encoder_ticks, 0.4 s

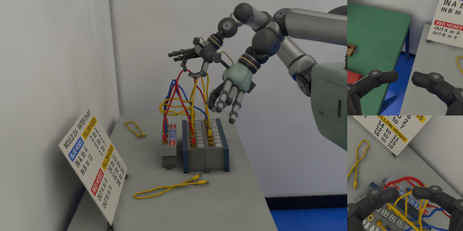R joints 155 50 -117 114 -77 5 -156, 585 -279 401, 71 -5 -71, 41 -78 47, 17, tips 0 -18 129, 23 102 129, 0 17 130, -23 102 129. L joints 150 36 -117 105 -74 5 -115, 627 224 401, 70 8 -71, 4 -100 -8, 17, tips 0 18 129, 23 -101 131, 0 -17 131, -23 -101 131. Torso joints 621. Base. Camera 909 1270 726, -16 -94 -30, -98 18 -5
3807,2612,722,3343,1173,2109,268,17,0,-18,129,23,102,129,0,17,130,-23,102,129,3756,2462,714,3248,1207,2105,744,17,0,18,129,23,-101,131,0,-17,131,-23,-101,131,621,0,0,2048

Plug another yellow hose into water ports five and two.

3810,2617,722,3347,1172,2109,268,17,0,-18,129,23,102,130,0,17,130,-23,102,129,3758,2460,716,3250,1204,2106,748,17,0,18,129,23,-103,128,0,-16,131,-23,-103,129,621,29,16,2080
